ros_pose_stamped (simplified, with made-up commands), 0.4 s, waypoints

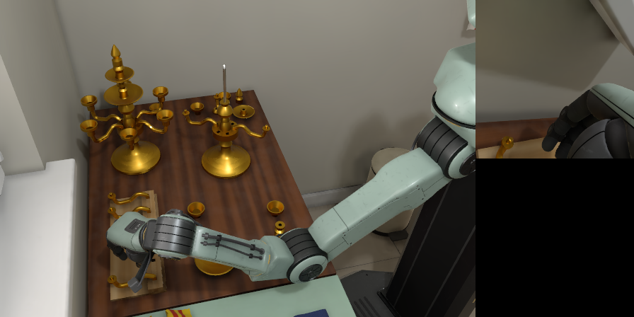R 766 -180 141, -4 -21 -98, 47 -87 16, 23, tips 20 35 148, 31 77 150, 8 77 150, -13 49 79. Base. Camera 818 476 1009, -32 -66 -68, -90 43 0
pose: {position: {x: 0.7656, y: -0.1801, z: 0.1405}, orientation: {x: 0.965, y: 0.240, z: -0.046, w: 0.095}}
gripper: {position: 0.0227}
thumb: {thumb_x: 0.0199, thumb_y: 0.0352, thumb_z: 0.1484}
index: {index_x: 0.0309, index_y: 0.0770, index_z: 0.1503}
middle: {middle_x: 0.0078, middle_y: 0.0771, middle_z: 0.1499}
ring: {ring_x: -0.0134, ring_y: 0.0486, ring_z: 0.0794}
base: {forward: 0.0000, left: 0.0000, turn_left: 0.000}

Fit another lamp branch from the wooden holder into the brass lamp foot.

pose: {position: {x: 0.7829, y: -0.1889, z: 0.0894}, orientation: {x: 0.997, y: 0.034, z: -0.057, w: 0.034}}
gripper: {position: 0.0231}
thumb: {thumb_x: 0.0198, thumb_y: 0.0350, thumb_z: 0.1484}
index: {index_x: 0.0309, index_y: 0.0778, index_z: 0.1503}
ring: {ring_x: -0.0133, ring_y: 0.0486, ring_z: 0.0794}
